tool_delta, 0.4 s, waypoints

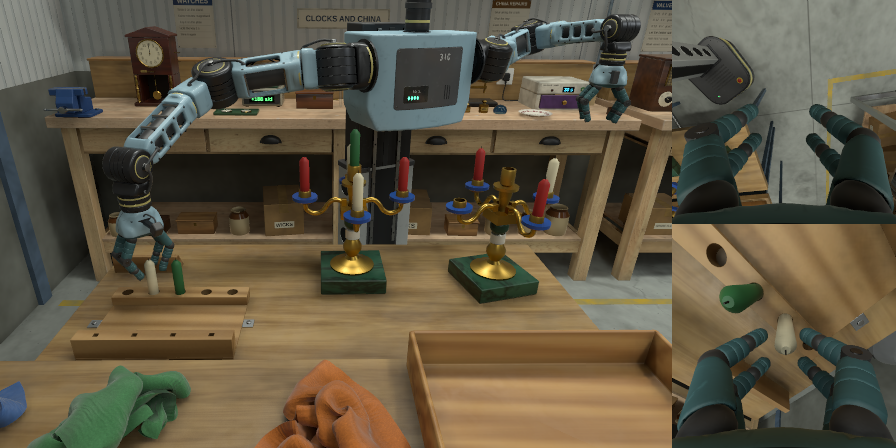R -391 496 865, 0 100 0, -69 0 -72, 32, tips 18 -24 131, 19 24 131, -19 24 131, -19 -24 131. L 716 262 1291, 0 100 0, 99 0 -14, 52, tips 19 34 131, 19 -34 131, -19 -34 131, -19 34 131. Base. Camera 574, 0 42 91, 100 -1 0

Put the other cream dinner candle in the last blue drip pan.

R500500501500500500484t500510500i500490500m500494500r500505500 L500500500500500500499t500500500i500500500m500500500r500501500
